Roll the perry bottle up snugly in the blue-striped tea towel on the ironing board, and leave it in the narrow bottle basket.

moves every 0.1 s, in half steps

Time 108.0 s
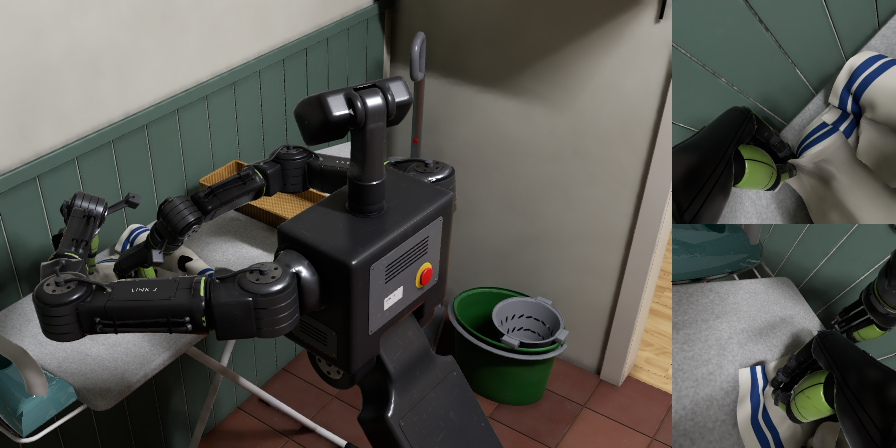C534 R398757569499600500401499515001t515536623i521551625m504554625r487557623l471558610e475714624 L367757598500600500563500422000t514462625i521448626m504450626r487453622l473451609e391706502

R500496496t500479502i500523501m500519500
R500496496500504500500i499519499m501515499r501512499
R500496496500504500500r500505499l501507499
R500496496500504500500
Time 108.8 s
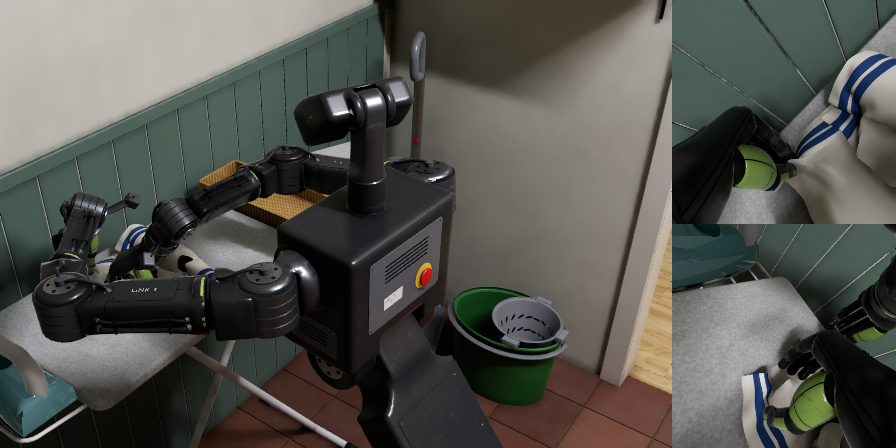C534 R396756567499600500402499521048t515515625i521578625m504578625r487579621l472580609e473712621 L367757598500600500563500422000t514462625i521448626m504450626r487453622l473451609e391707502

R500496496
R497508492500502500500
R494522490
R496530491
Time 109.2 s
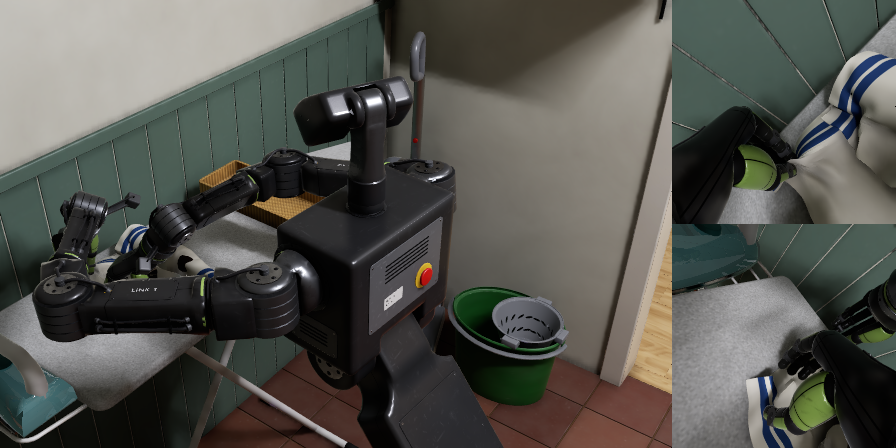C534 R395759565499600500403499522048t515515625i521578625m504578625r487579621l472580609e472714618 L367757598500600500563500422000t514462625i521448626m504450626r487453622l473451609e391707502

R498530495
R502526496
R503524499
R502514501
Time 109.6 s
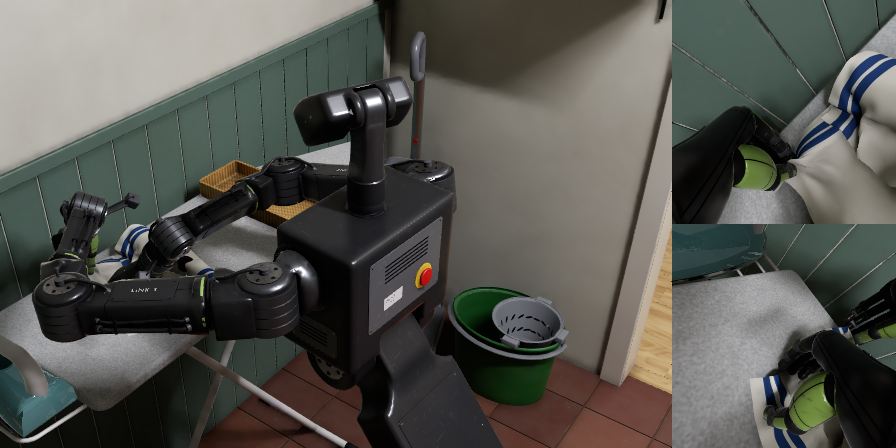C534 R395765564499600500403499522048t515515625i521578625m504578625r487579621l472580609e472717617 L367757598500600500563500422000t514462625i521448626m504450626r487453622l473451609e391707502

R503504499
hold
hold
R504502502t500506500i500495500m500496501r500495500l500495500
hold
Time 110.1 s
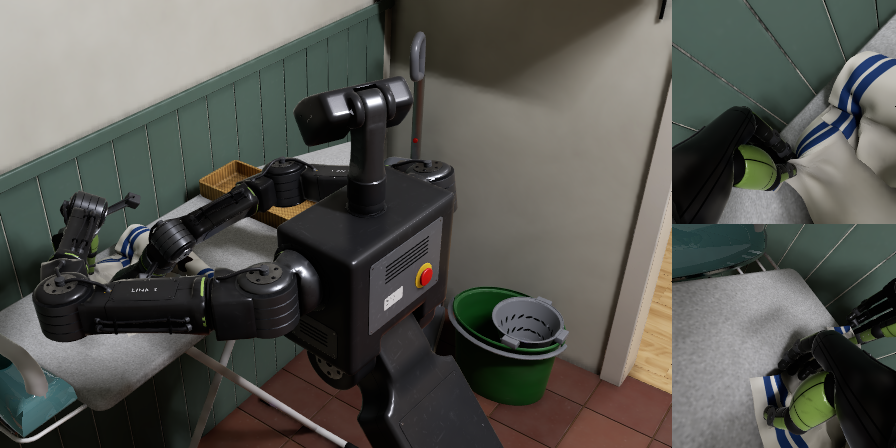C534 R394766564499600500402499522045t515517625i521576625m504577625r487576621l472578609e472718617 L367757598500600500563500422000t514462625i521448626m504450626r487453622l473451609e391707502

Ri500495500m500495500r500495500l500495500
R503504504t500505500i500495500m500494500r500495500l500495500
Rt500505500i500495500m500494500r500495500l500495500
R503504504500502500500i500495500m500495500r500495500l500495500
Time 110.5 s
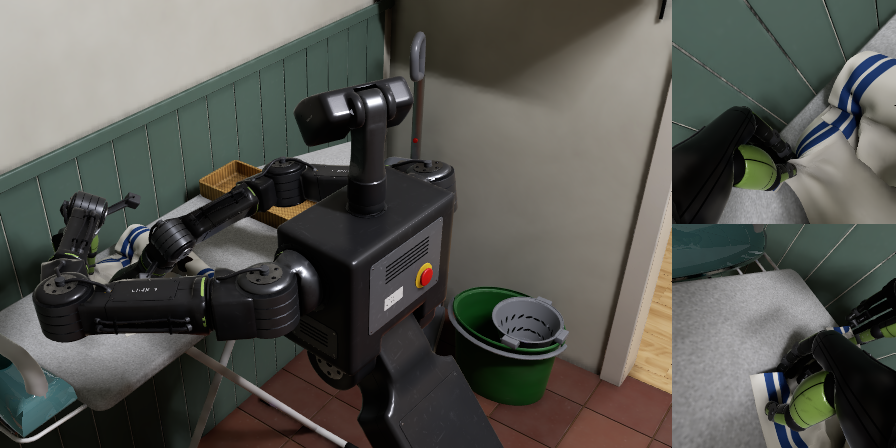C534 R394766565499600500402499522035t515521625i521569625m504572626r487570621l472571609e472718617 L367757598500600500563500422000t514462625i521448626m504450626r487453622l473451609e391707502

R503504504t500507500i500495500m500494500r500495500l500495500
R503504504t500507499i500495500m500494500r500495500l500495500
R502504505t500508499i500494500m500494500r500495500l500495500
Rt500502499i500494500m500494500r500495500l500495500
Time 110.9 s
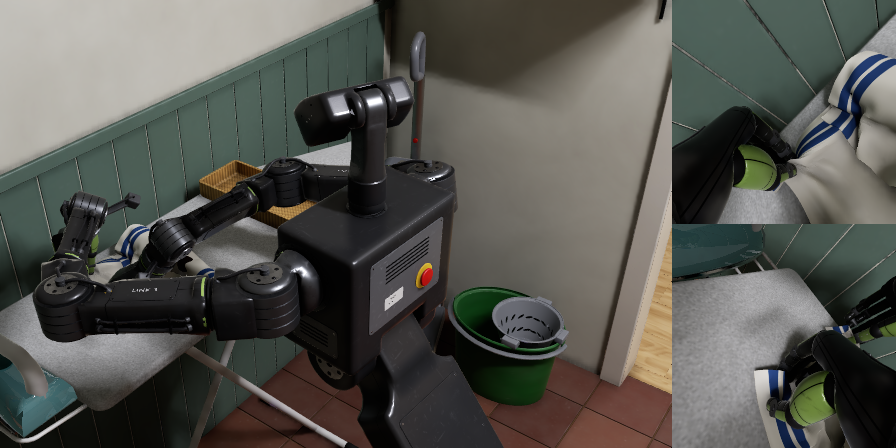C534 R394766565499600500403499523024t515526625i521563626m504566625r487564621l472565609e472718617 L367757598500600500563500422000t514462625i521448626m504450626r487453622l473451609e391707502

Ri500494500m500494500r500495500l500495500
R504504505i500494500m500494500r500495500l500495500
Ri500494500m500494500r500495500l500495500
Ri500494500m500495500r500495500l500495500
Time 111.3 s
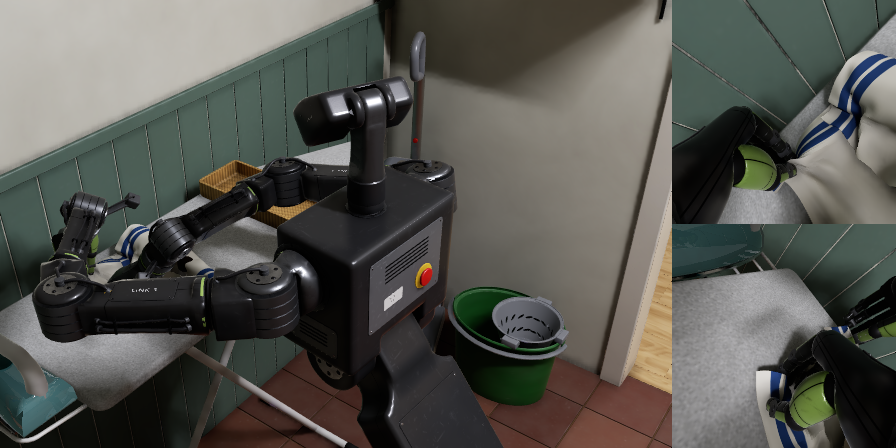C534 R394766566498600500403498523018t515524624i521555626m504560626r487558622l472559609e472718617 L367757598500600500563500422000t514462625i521448626m504450626r487453622l473451609e391707502

R505504503i500494499m500499499r500495500l500495500
Ri500493499r500495500l500495500
Rm500501500r500495500l500495500
R505502503t499502500i500498499
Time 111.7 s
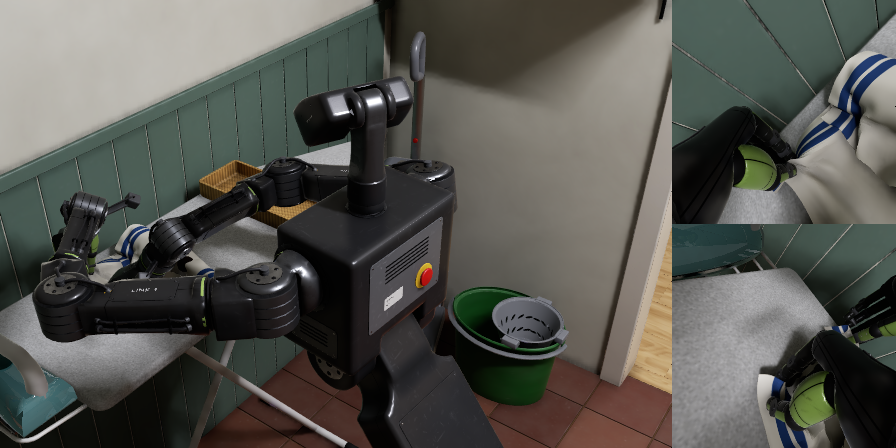C534 R394766566499600500403499523014t516525624i521549625m504560625r487552622l472553609e472718617 L367757598500600500563500422000t514462625i521448626m504450626r487453622l473451609e391707502

Rt500508499i500498499m500498500
R505502503t500513497i500496498m500496499r500498500
Rt501517496i500496498m500494498r500497500l500498500
R505500503
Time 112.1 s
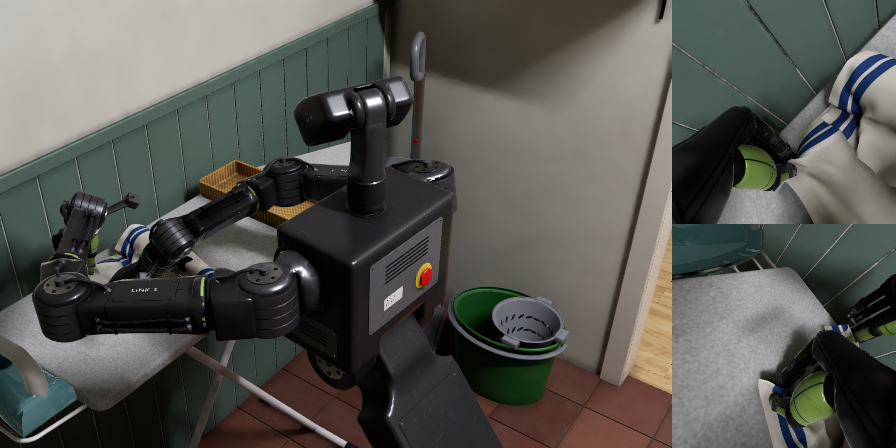C534 R394766566499600500403499523003t515532623i521544623m504556624r487549622l472551609e472718618 L367757598500600500563500422000t514462625i521448626m504450626r487453622l473451609e391707502

R508490506t501513497i499497499m500496500r500498500l500498500
R507480508t501513497i499496498m500497500
R508472506t502513497i499495498m500497500
R508472506t502512497
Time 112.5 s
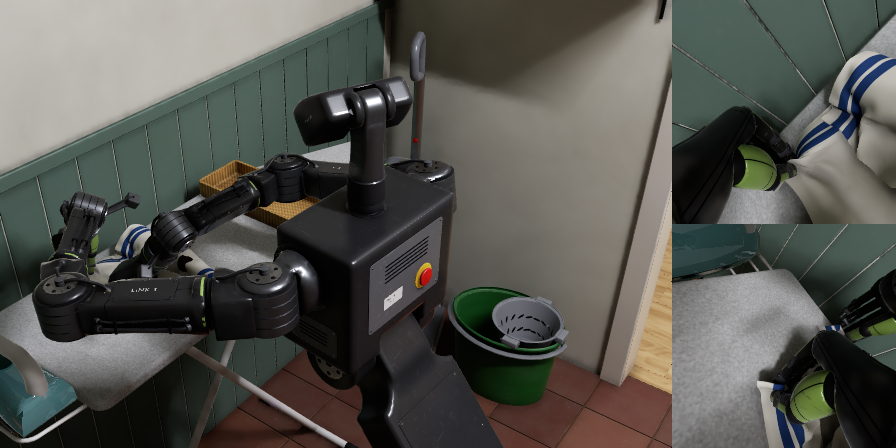C534 R395762567499600500403499523000t515535623i521547624m504552624r487547622l472549609e473716619 L367757598500600500563500422000t514462625i521448626m504450626r487453622l473451609e391707502

R508472506e501482507
R508474506t502512496m500498500e501480507
R505482503
hold
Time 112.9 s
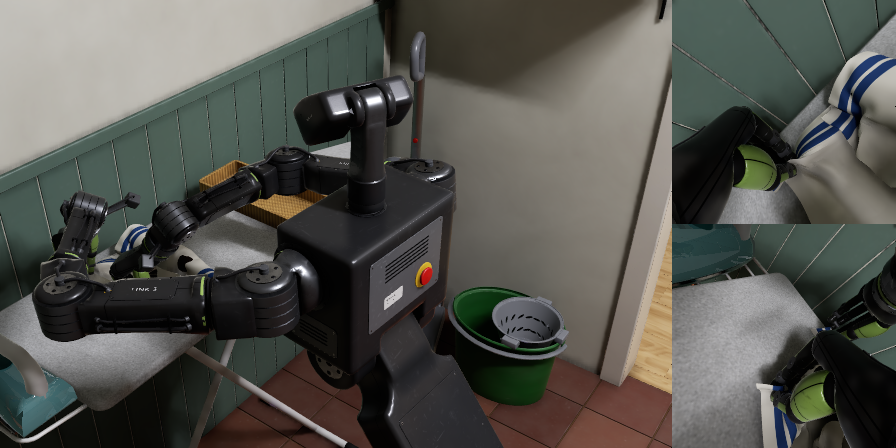C534 R396758568499600500403499523000t515535624i521547624m504551624r487547622l472549609e473713621 L367757598500600500563500422000t514462625i521448626m504450626r487453622l473451609e391706502

hold
hold
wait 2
R527480523 L520480517499512502500
R547462544500502500500e527474552 L538464535499522502500
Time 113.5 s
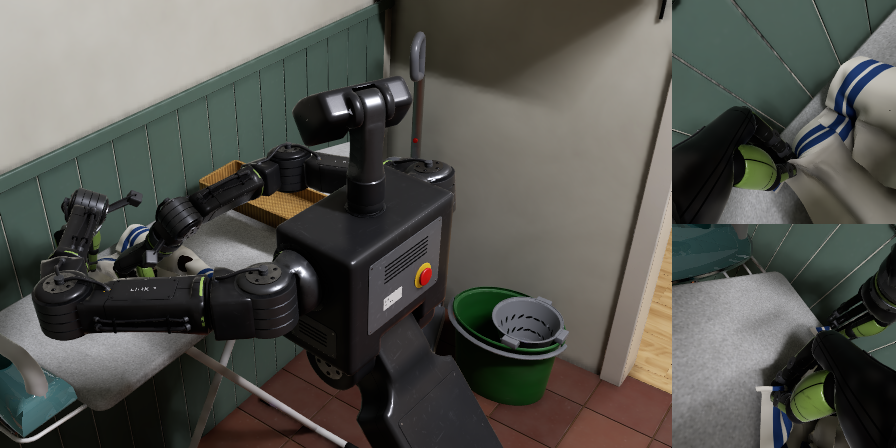C534 R399756571499600500403499523000t515535624i521547624m504550624r487547622l472549609e474712623 L370755600500600500558500419000t514462625i521448626m504450626r487453622l473451609e391706503

R555454555e536468561 L545458543500526500500
R555456555500502500500e537472555 L545460543500528500500
R553460554501504498500 L543464543500528500500
R553466554 L543468543500526500500
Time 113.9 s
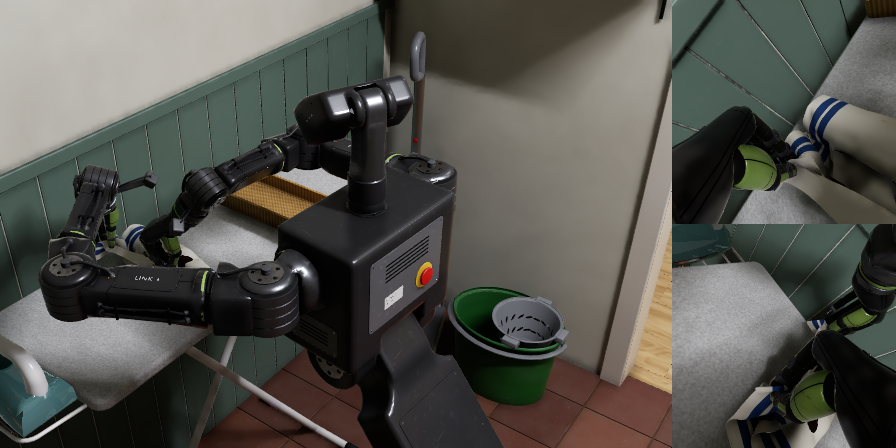C534 R411747583499600500403499526000t515535624i521547624m504550624r487547622l472549609e483706636 L379747610500600500540500408000t514462625i521448626m504450626r487453622l473451609e392703510

R556476558499502497500t502512496 L544478545500526500500
R557484561498504499500 L546484551503528499500
R556490565500504500500 L547490553501528498500
R555496564501502498500e561496547 L547494553500526500500e510496555
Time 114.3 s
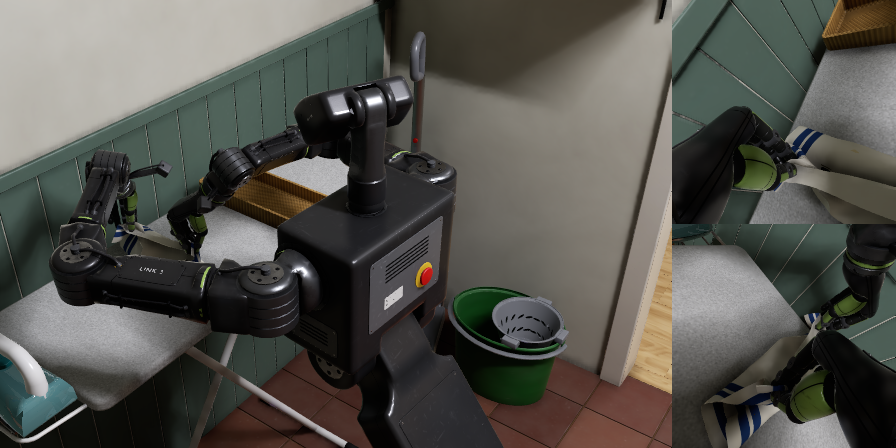C534 R422744597499600500404499528000t515535624i521547624m504551624r487547622l472549609e495706648 L388744621500600500520500402000t514462625i521448626m504450626r487453622l473451609e393703520

R551506558501502498500e562500541 L545496552502526501500e515496550
R547516553e562510537 L542498549502526501500
R535530541 L539504543500520500500
R524540528 L533512537500512500500
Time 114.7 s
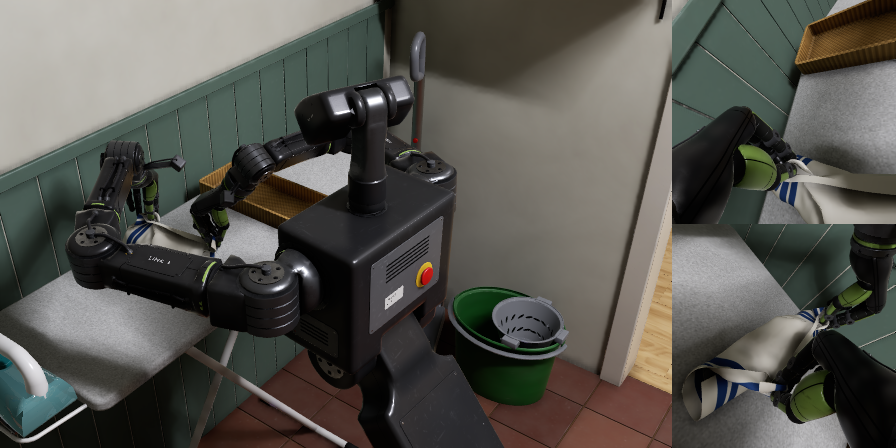C534 R431749608500600500404500528000t515535624i521547624m504551624r487547622l472549609e508708656 L397745631500600500504500400000t514462625i521448626m504450626r487453622l473451609e397703531

R517542515 L526518529502506501500
R510538507500502500500 L519524521
R505532503 L512526511
R504526500 L507522504
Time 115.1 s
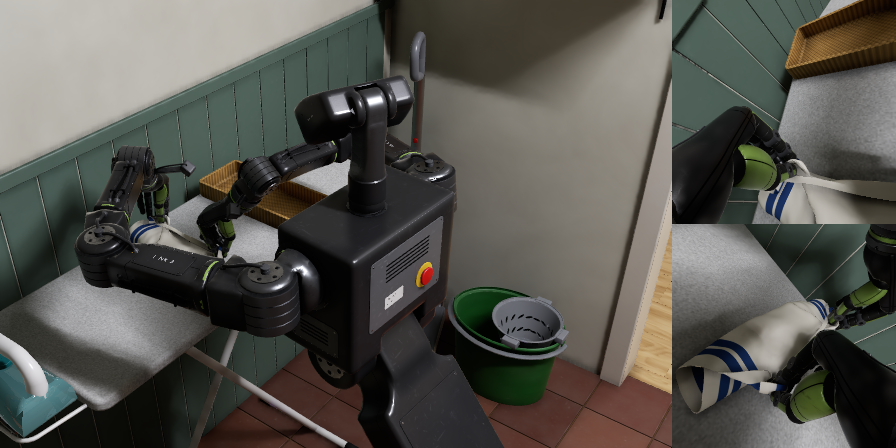C534 R433758610500600500404500529000t515535624i521547624m504551624r487547622l472549609e512713657 L400751636500600500502500400000t514462625i521448626m504450626r487453622l473451609e399706535

R503514499 L504510500500500500500
L503502499
hold
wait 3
R500498500
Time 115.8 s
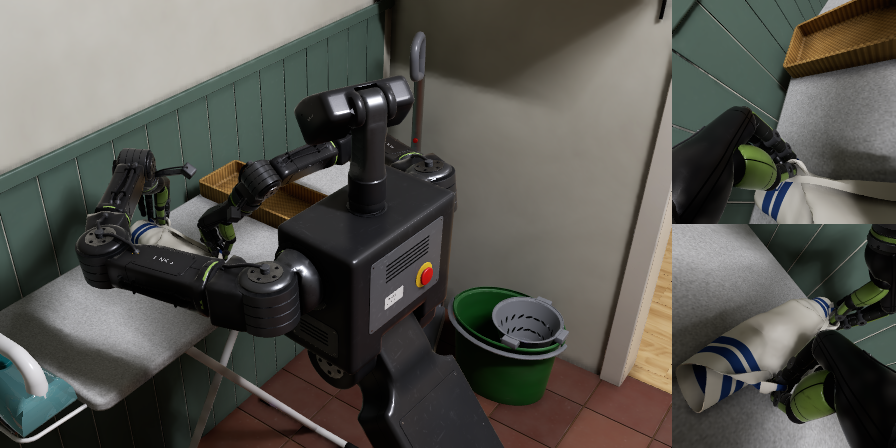C534 R433759610500600500404500529000t515535624i521547624m504551624r487547622l472549609e513714657 L401752636500600500502500400000t514462625i521448626m504450626r487453622l473451609e399707536

R499498497
hold
R501498498
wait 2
R505508503 L505504503
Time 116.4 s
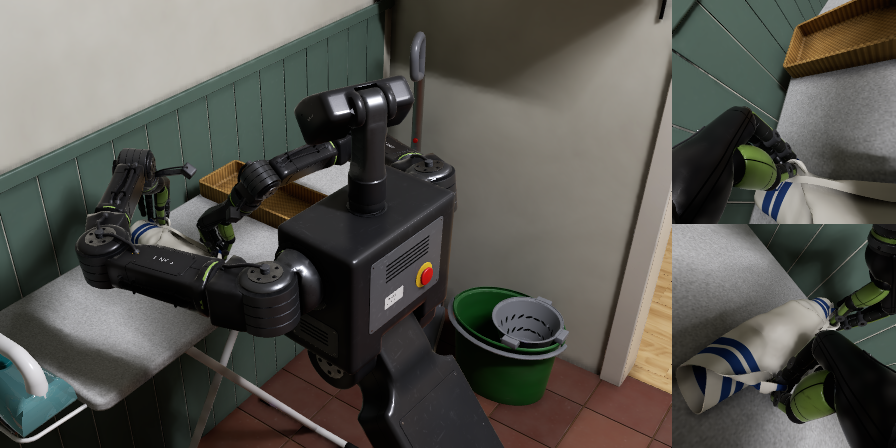C534 R432759610500600500404500529000t515535624i521547624m504551624r487547622l472549609e512714657 L401752636500600500502500400000t514462625i521448626m504450626r487453622l473451609e399707536

R506518505 L506512505
R508522506 L508516506
R508518506 L507516504
R505512503 L504514502
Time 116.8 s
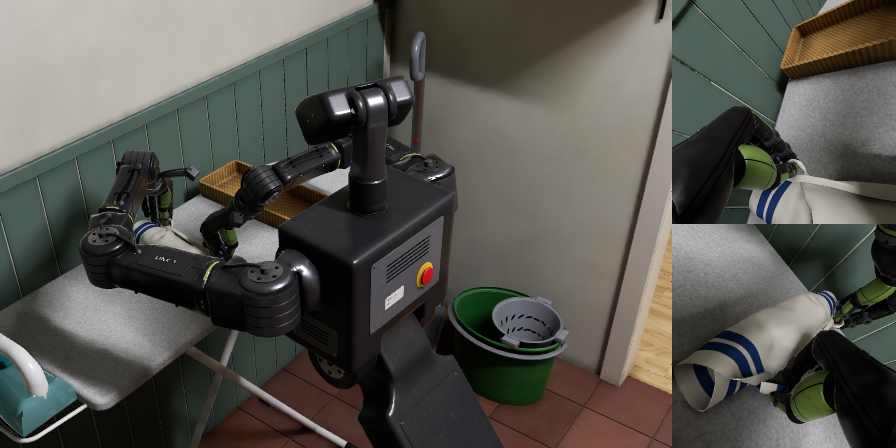C534 R434763611500600500404500529000t515535624i521547624m504551624r487547622l472549609e515717657 L402754638499600501501501400000t514462625i521448626m504450626r487454621l473451609e400708537

L501510498r500501500
hold
hold
hold
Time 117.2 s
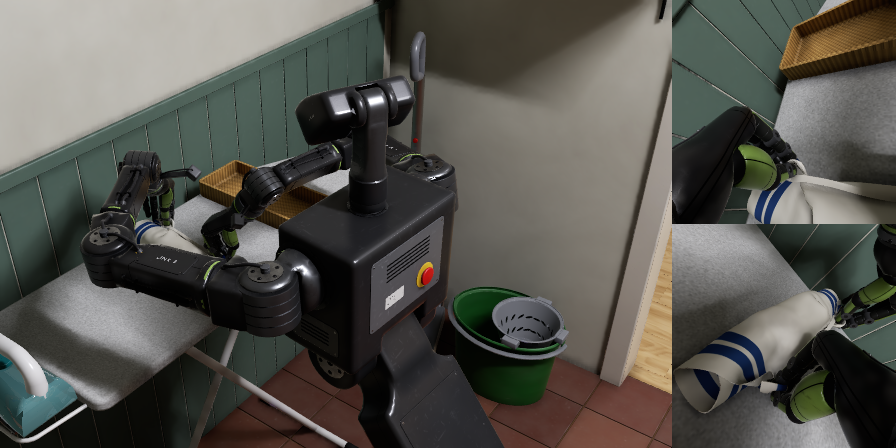C534 R434764612500600500404500529000t515535624i521547624m504551624r487547622l472549609e515717657 L402754638499600501501501400000t514462625i521448626m504450626r488455621l473451609e400708538

hold
R500498496
hold
R499498497
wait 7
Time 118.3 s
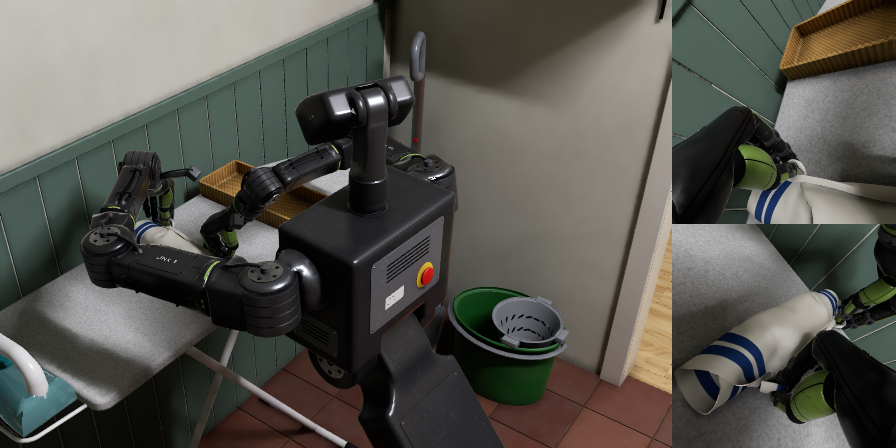C534 R434764611500600500404500529000t515535624i521547624m504551624r487547622l472549609e514717657 L402754638499600501501501400000t514462625i521448626m504450626r488455621l473451609e400708538

hold
R501498498t502510497i500495498m500501500r500502500l500502500 L498506495t502485495i500507497m500504497r500497500l499498500
R501496498t501503499i500505501m500507501r500508500l499507500 Lt502496498i500498500m500496499r500492501l498490501
Rt500495500i500515502m500512501r500515500l499513501 L498504495t501507499i500489500m500487500r499481502l499484501
R501496498t500493501i500518501m500512501r500512500l500514500 Lt501511500i500485501m500487500r500486501l501484500
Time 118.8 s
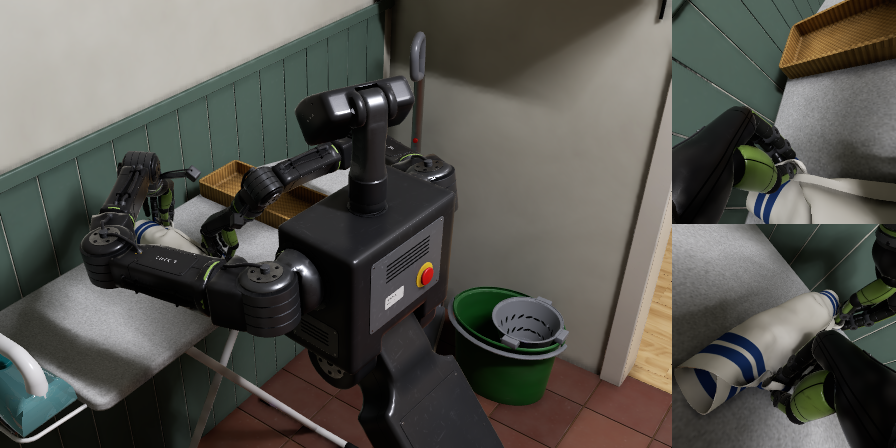C534 R434764611500600500404500529008t515534623i521554626m504560625r487558622l472559610e514717657 L402755638499600500502500400007t515463624i521442626m504441626r487443622l471439610e400708538

R501496498t500492501i500516499r500509500 L500500496t500512500i500488499m500489499r501489500l501490499
R503490499t500496501i500508499r500506500l501507499 L503492499t500504500i500497499m500498499r500495500l501498499
R513470509500506500500e508478506 L506474501500504500500t500512500i500490499m500489500r500489500l500490500
R523448521500512500500l500502500 L508458502500510500500t500524500i500479500m500479500r500475500l500478500
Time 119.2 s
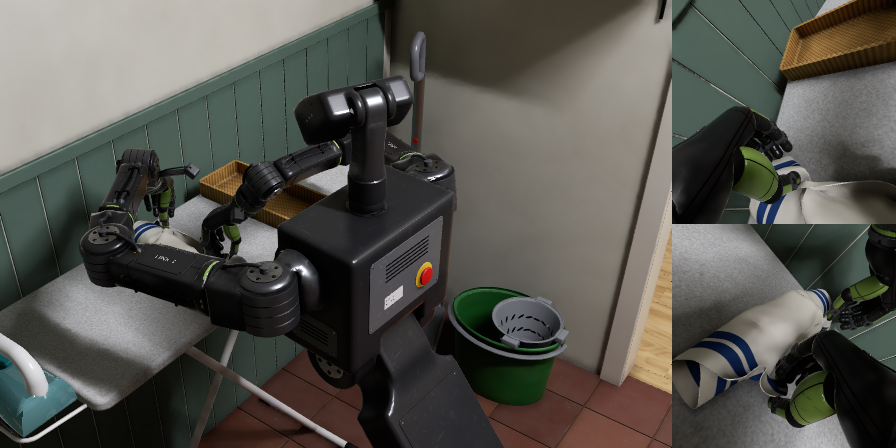C534 R435759613500600500405500532022t515528625i521566625m504565625r487566622l473568609e515715658 L402751638500600500499500400031t515476625i521429625m504430625r488431622l472428610e400707538

R527438525500514500500 L508454497502516501500t500533500i500468500m500471501r500466500l497472497
R530438529500514500500 L505460489503520499500t500526500i500473500m500476501r500471500l500480495
R532432539500514500500 L502470479505526498500t500517498m500481499r500483499l501486494e492498485
R534426547501514498500 L499482470509530496500t500507499i500494499e488506476
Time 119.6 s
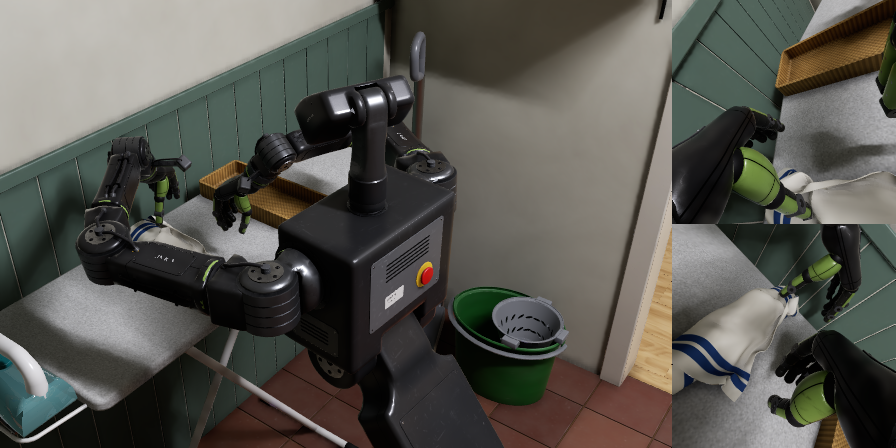C534 R442745621499600500409500542022t515528625i521566625m504565625r487566622l473568609e522708661 L403744635501600503482503402094t515507624i521398625m504399626r488397622l472402606e399705536

R544426559501512498500 L499490463510532494500
R556430565500512500500 L500492460509534496500r500499500
R571438568500514500500 L500494460509534496500
R581448566501516498500 L500492460509534496500
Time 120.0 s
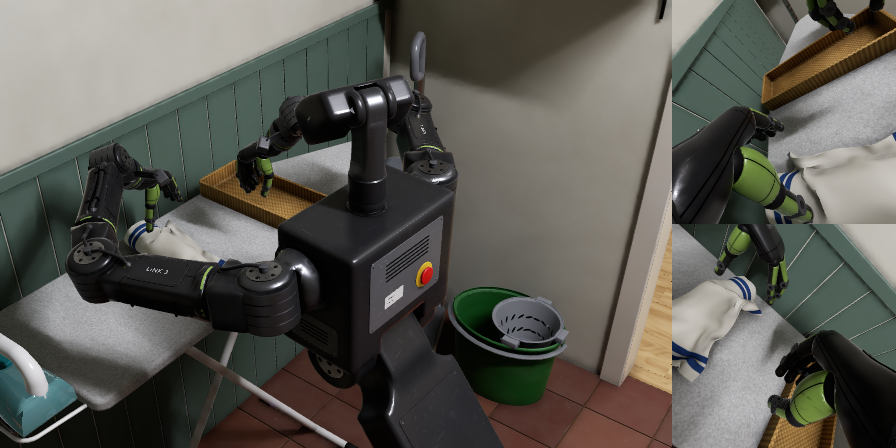C534 R455731636499600500414500552022t515528625i521566625m504565625r487566622l473568609e538701664 L403743627506599509458511410096t515509624i521398625m504396625r488396621l472398604e396709529

R587456563501516498500e600480498 L500494460509534496500
R583464556500514500500 L500494460509534496500
R552478534500508500500 L499494459509534496500
L497494462509532496500
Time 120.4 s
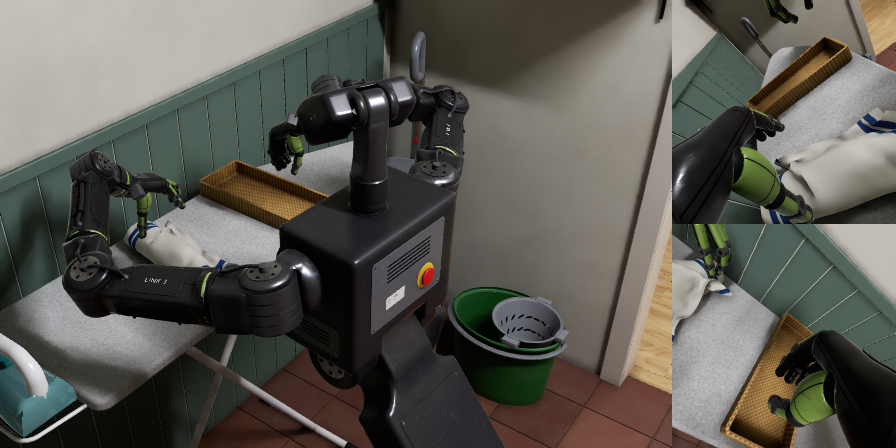C534 R470725646499600500419499558022t515528625i521566625m504565625r487566622l473568609e557698662 L404741619512598514437519425096t515509624i521398625m504396625r488396621l472398604e395714525

R498498499 L497498476506518496500
hold
hold
hold
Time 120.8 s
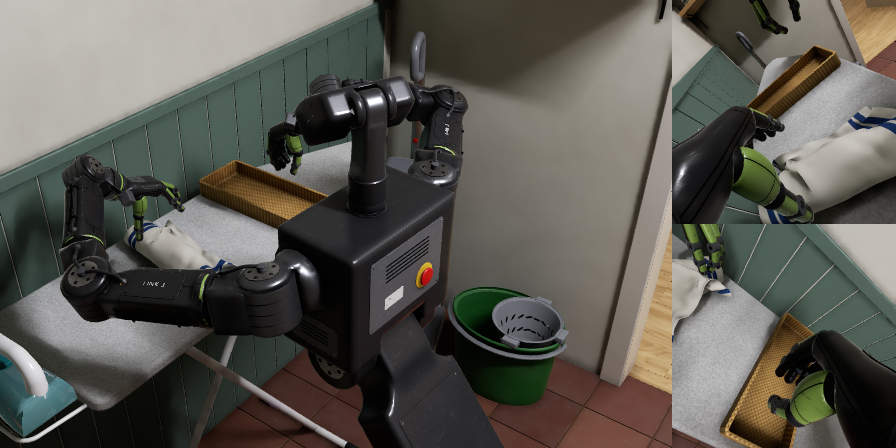C534 R469725646500600500419500558022t515528625i521566625m504565625r487566622l473568609e557698662 L403742617514598516433521428096t515509624i521398625m504396625r488396621l472398604e395715524

hold
hold
L499498497
L499500497
hold
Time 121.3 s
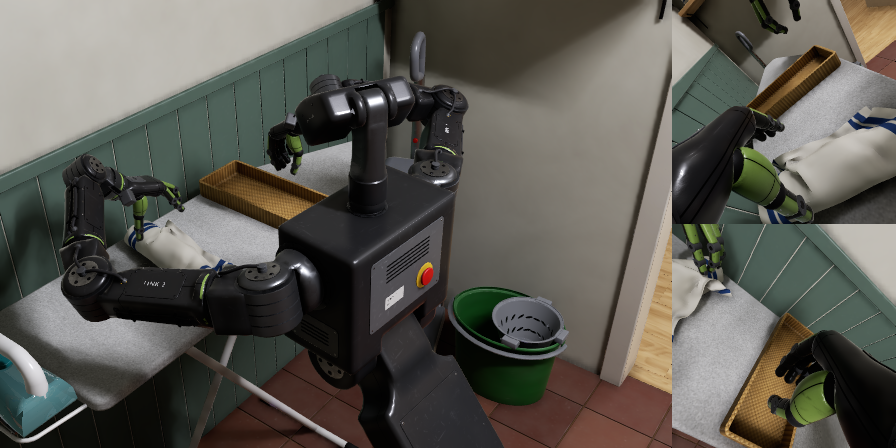C534 R469725646500600500419500558022t515528625i521566625m504565625r487566622l473568609e557698662 L403742617514598515433521428096t515509624i521398625m504396625r488396621l472398604e395715524

hold
hold
L496522494505502496500
L492548489506502492500e502530488
L494554490505500494500e502528488
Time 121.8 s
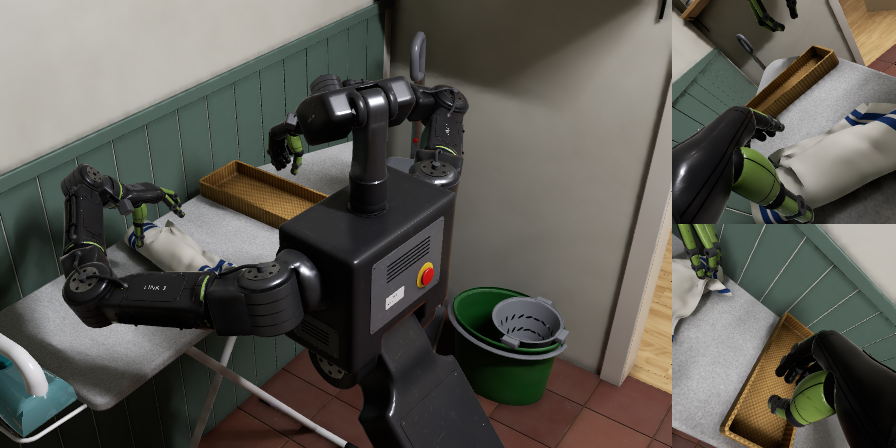C534 R469725646500600500419500558022t515528625i521566625m504565625r487566622l473568609e557698662 L402747617517597518434524429096t515509624i521398625m504396625r488396621l472398603e395719522

L500544496505500496500
L504538500
L507534504
L508532506
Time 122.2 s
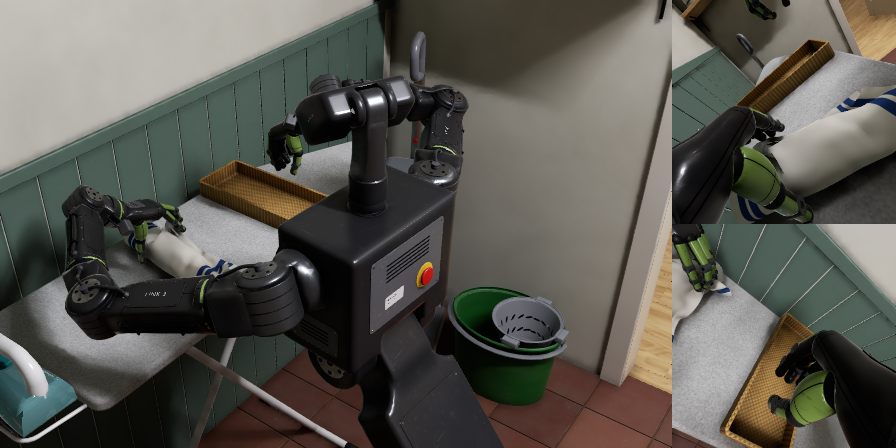C534 R469725646500600500419500558022t515528625i521566625m504565625r487566622l473568609e557698662 L403756617519596520434527430096t515509624i521398625m504396625r488396621l472398603e396723522

L507530504t500494500i500503500m500506500r500505500l500504502
L504518502i500503500
L503506499t500495500m500506500r500505500
L501502498t500495500m500506500r500505500
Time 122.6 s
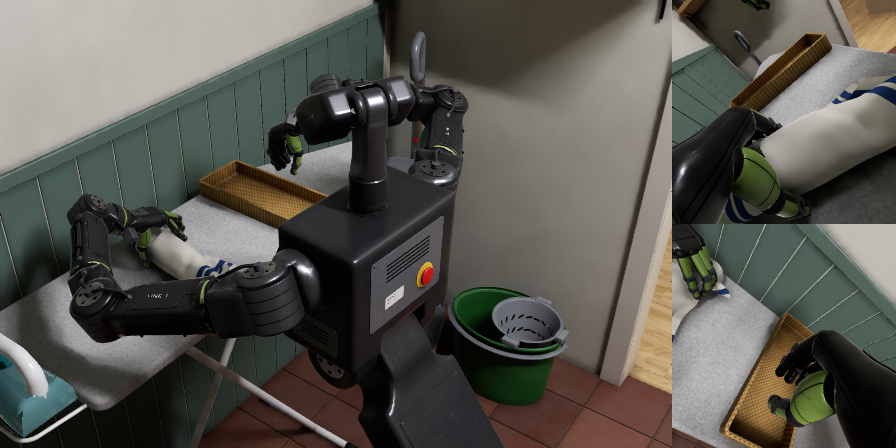C534 R469725646500600500419500558022t515528625i521566625m504565625r487566622l473568609e557698662 L404761618519596519434527430085t515503624i521404627m504402625r488401621l472402605e397726523

Lt500494500m500506500r500506500
L501500498t500494500m500506500r500506500
L503500499t500494500i500491497m500505500r500506500l500497499
L503502499t500494500m500505500r500506500
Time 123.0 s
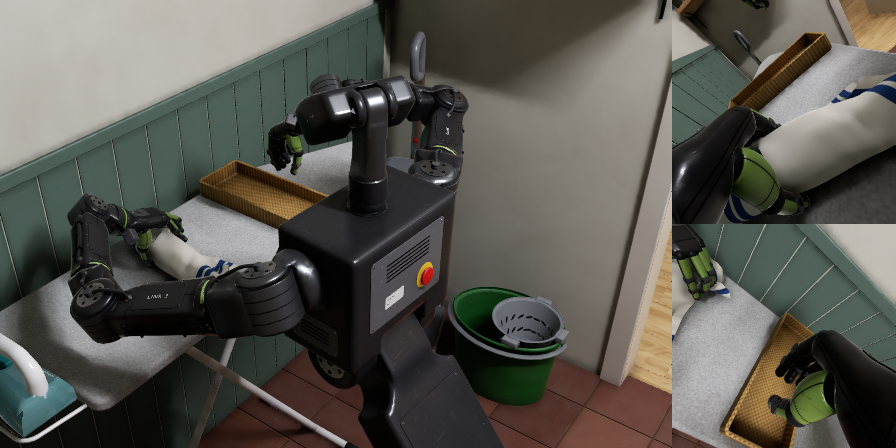C534 R469725646500600500419500558022t515528625i521566625m504565625r487566622l473568609e557698662 L404761618519596519434527430075t515496624i521404627m504410625r488408621l472401605e397726523

Lt500494500m500505500r500505500
L501500498t500495500m500505500r500505500
L501500498t500495500m500505500r500505500
L501502498t500496500m500505500r500505500
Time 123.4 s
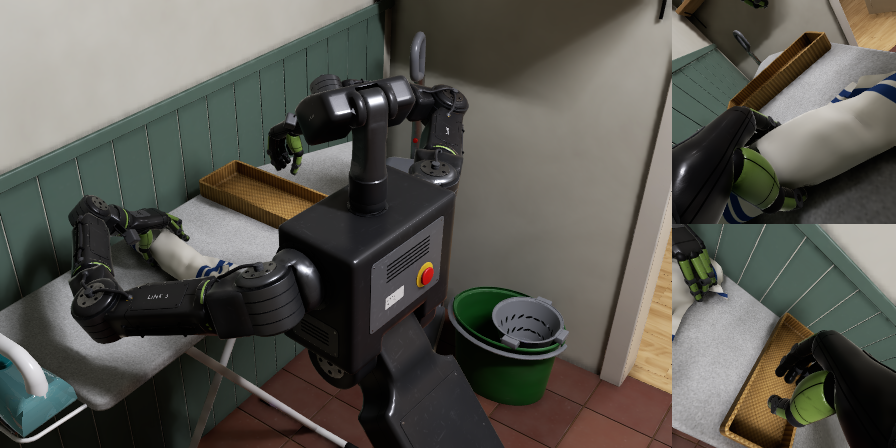C534 R469725646500600500419500558022t515528625i521566625m504565625r487566622l473568609e557698662 L404762619519596519434527430069t515491624i520400626m504413625r488414621l472400605e398726523

L503502499t500496500m500505500r500505500
L503502499r500505500
L503502499t500500501m500505500r500505500
L503500499m501500500r500501500l500501500
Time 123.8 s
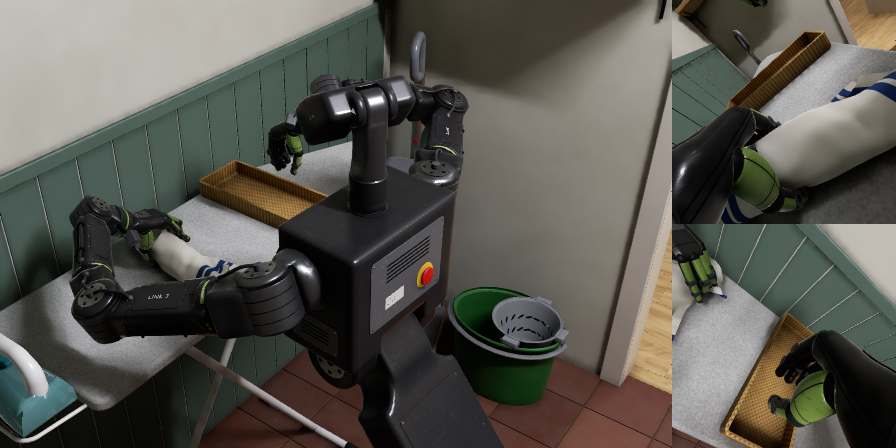C534 R469725646500600500419500558022t515528625i521566625m504565625r487566622l473568609e557698662 L405763619519596520434527430069t515492624i520400626m504416625r488417622l472400605e398727523

Lt501483499i500504501m500503500r500494500l500501501
Lt502466494i500513503m500508499l500502501
Lt503455488i500520503m500512498l500503501
Li500517501m501515497r500499500l500501501
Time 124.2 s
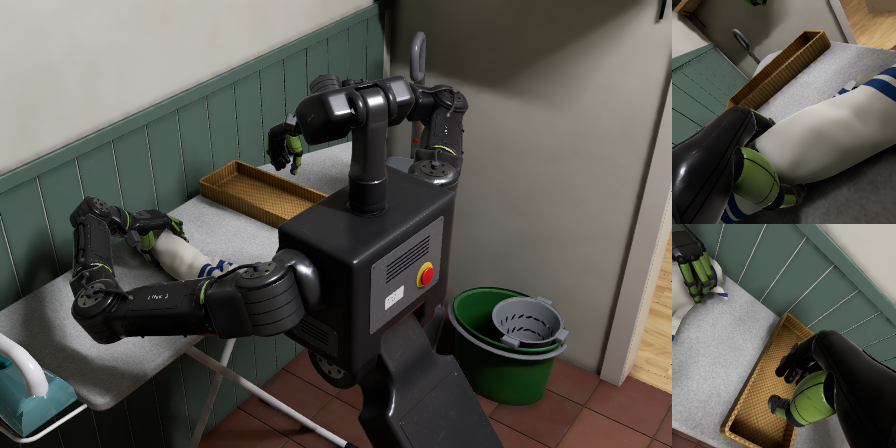C534 R469725646500600500419500558022t515528625i521566625m504565625r487566622l473568609e557698662 L404763619519596519434527430062t516487625i520406628m504414626r488411622l473403606e398727523

Lt503459487i500517501m501516497r500501500
L503494499t503458487i500518501m500517497r500502500l500509503
L503492499t503456486i500518500m500517497r500503500l499500500
Li499518500m500517497r500503500l500508503
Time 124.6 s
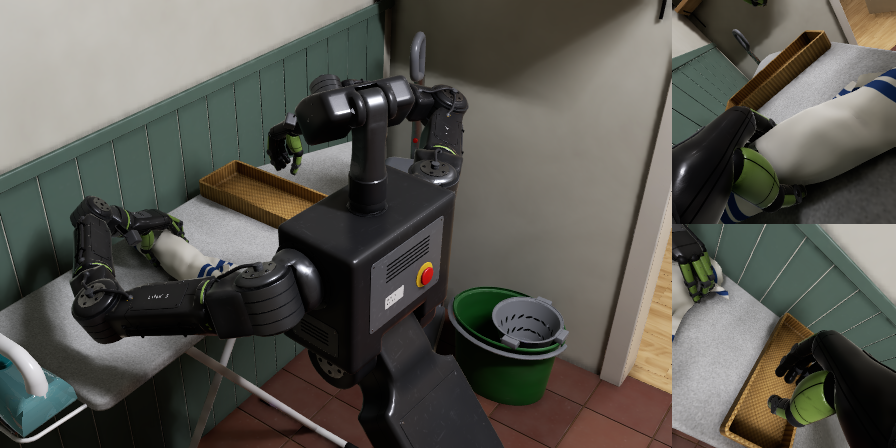C534 R469725646500600500419500558022t515528625i521566625m504565625r487566622l473568609e557698662 L405763619519596519434527430061t516488625i521408628m504415626r488413622l473409608e398727523

Li499517499m500518497
Lt503456485i500516498m501520496r500504500
L501492498t503456485l500501500
Li500516499r500505500
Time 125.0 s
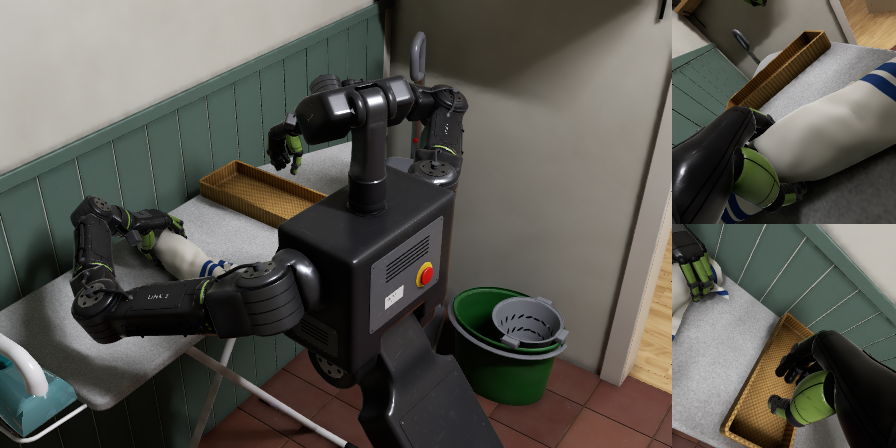C534 R469725646500600500419500558022t515528625i521566625m504565625r487566622l473568609e557698662 L405763619519596519434527430057t518485624i520412627m504414626r488414622l472412610e398727523

Lt502455484i500517499m501521496
Lr500505500
hold
Lr500506500
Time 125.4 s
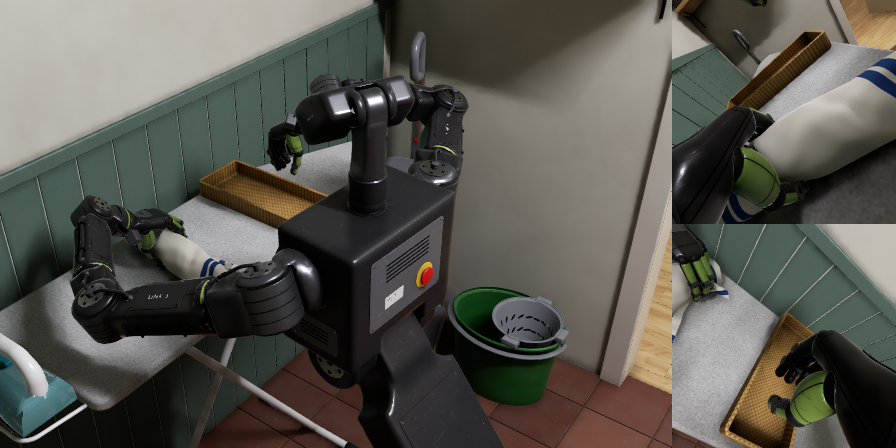C534 R469725646500600500419500558022t515528625i521566625m504565625r487566622l473568609e557698662 L405763619519596520434527430057t520485624i520413626m504415626r487415622l472413610e398727523

hold
L501488498499500502500
L501462498491498509500
L504434497483498516500
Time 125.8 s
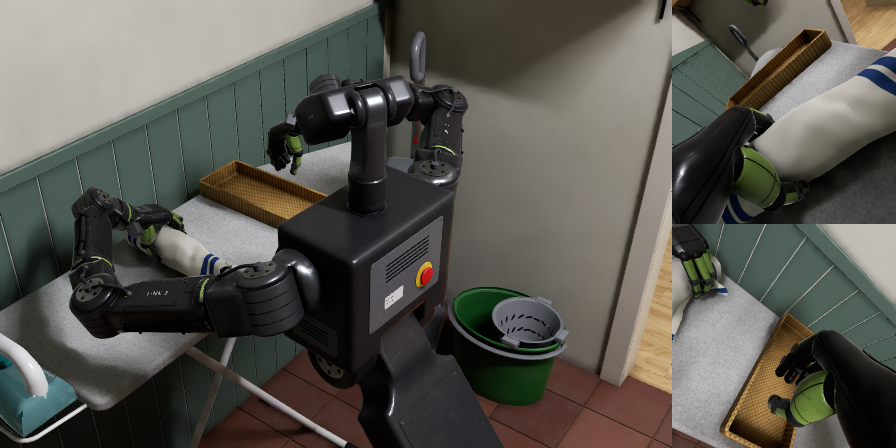C534 R469725646500600500419500558022t515528625i521566625m504565625r487566622l473568609e557698662 L404758619514598515433521428056t520485624i520413626m504415626r487415622l472413610e397724524

L503420499478498520500m500521496e493426528
L501420498476498521500e499422533
L498428499476498521500e506426537
L496436498476498521500i501517499
